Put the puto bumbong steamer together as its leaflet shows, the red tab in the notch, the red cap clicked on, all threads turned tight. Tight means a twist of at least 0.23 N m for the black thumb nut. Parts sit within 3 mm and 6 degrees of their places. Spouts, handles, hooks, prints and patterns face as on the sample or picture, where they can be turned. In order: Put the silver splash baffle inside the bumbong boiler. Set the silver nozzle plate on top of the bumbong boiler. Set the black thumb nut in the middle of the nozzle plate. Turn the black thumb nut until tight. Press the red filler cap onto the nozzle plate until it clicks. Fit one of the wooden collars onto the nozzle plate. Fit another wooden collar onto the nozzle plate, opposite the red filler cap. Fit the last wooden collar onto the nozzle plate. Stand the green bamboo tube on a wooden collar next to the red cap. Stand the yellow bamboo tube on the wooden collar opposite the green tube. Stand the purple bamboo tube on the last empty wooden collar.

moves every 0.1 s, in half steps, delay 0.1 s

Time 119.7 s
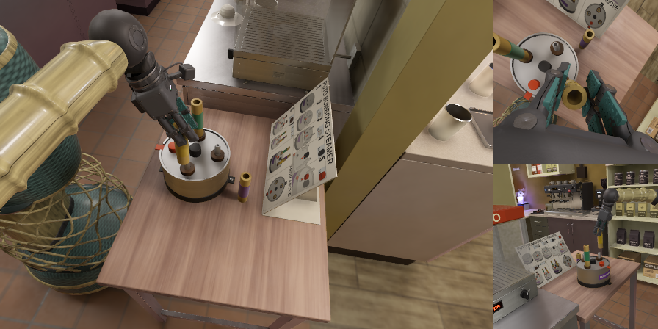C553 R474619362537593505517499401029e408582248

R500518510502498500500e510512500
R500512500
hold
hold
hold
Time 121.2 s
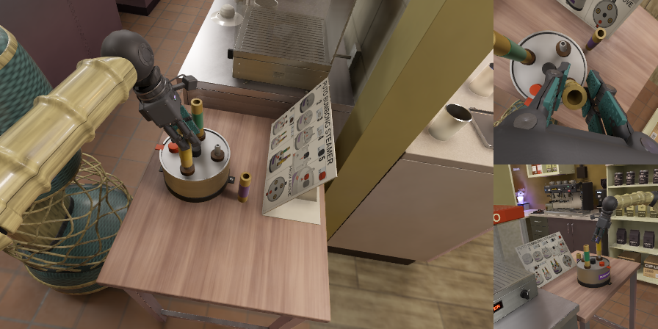C553 R474629366538592507518500402029e411584249

R500518500
R500514500
R500508500
hold
hold
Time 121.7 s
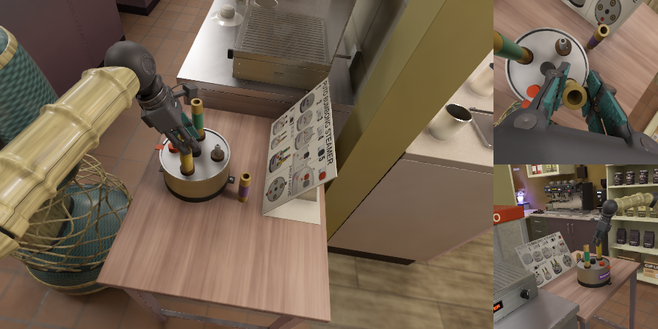C553 R474634366538592507518500402029e412586249

R498500502500500500513
hold
hold
R500500500
hold
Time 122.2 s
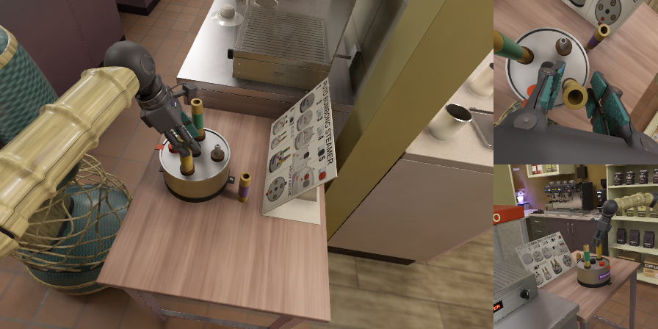C553 R474634366538592507518500402042e412586249

hold
hold
R500474502
R504446500500500500504e498486508
R518436498
R538444497500502500500
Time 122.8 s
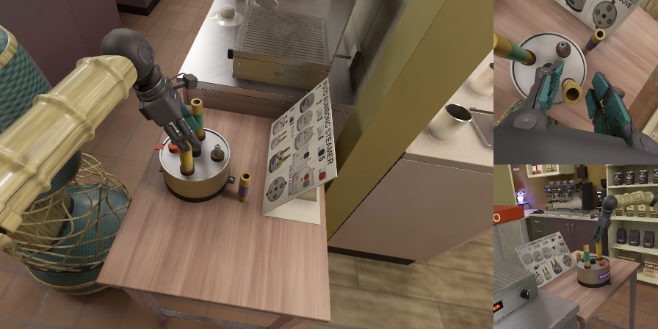C553 R475626366538592507518500402046e411584249

R566478493
R584516492500504498500
R592540490
R588548490500504498500e536526515
R582554490500504496500e536530515
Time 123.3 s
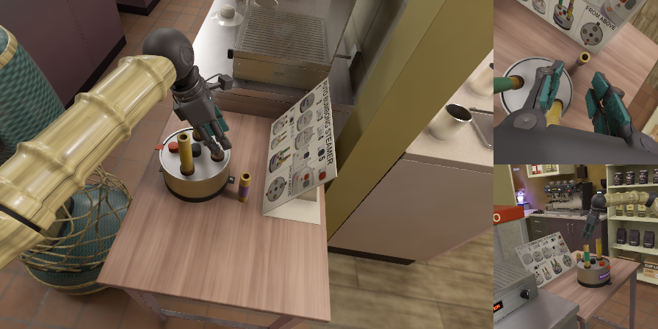C553 R495627364538592506515500401046e416584254

R576560489500504496500e534532513
R568566491500504496500
R556570493
R538564497500502498500
R522556496
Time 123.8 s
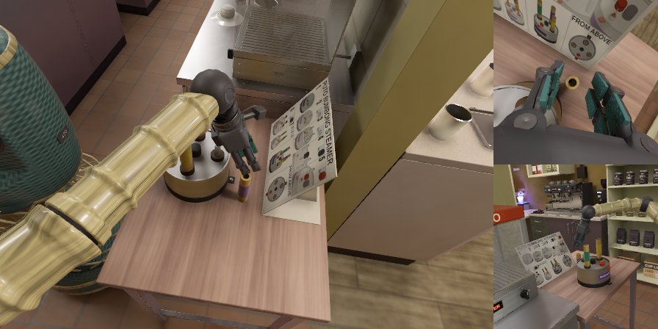C553 R513644362540592504512500401046e425592257

R510542500500502498500
R502528500
hold
R498502500
hold
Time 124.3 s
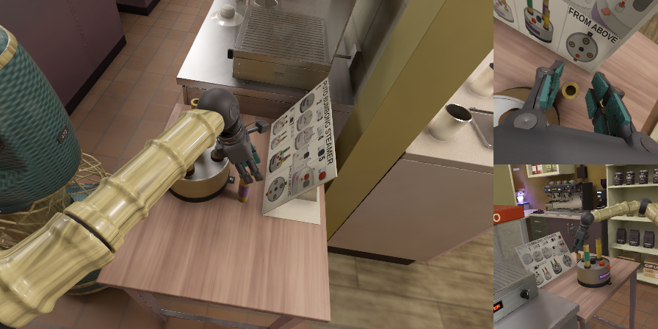C553 R516652361541591504511500401046e427596258

R500500502
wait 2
R498520502
R498542504
R500550502
R500548502e508526496
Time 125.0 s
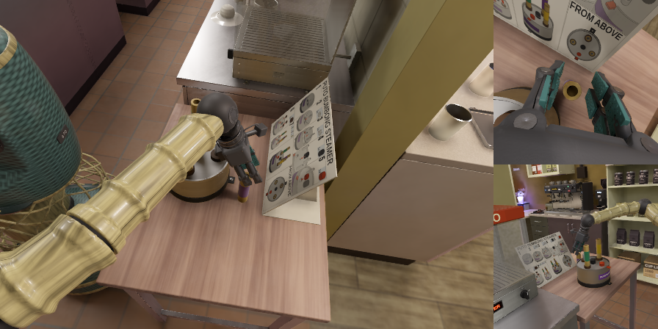C553 R515656362541591504511500401046e428597258

R500538500
R500526500
R498512500
hold
hold
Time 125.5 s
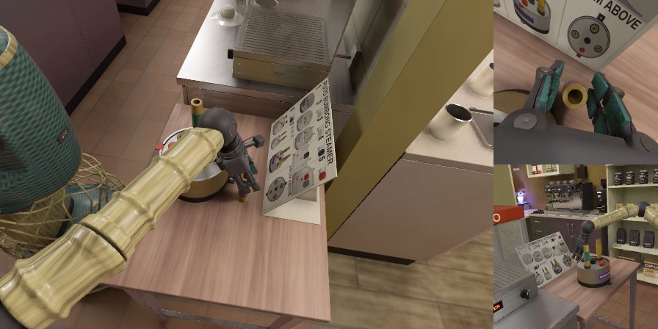C553 R515665362541591504511500401046e430601257

R502500502500500500476
hold
hold
hold
hold
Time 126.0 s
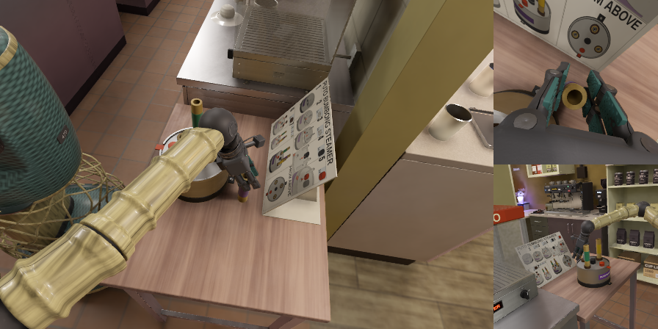C553 R516665362541591504511500401030e430602257

hold
R498470500500498500490
R498438502
R494412506500496500500
R490402510500494500500
R482396516500494500500e488464506
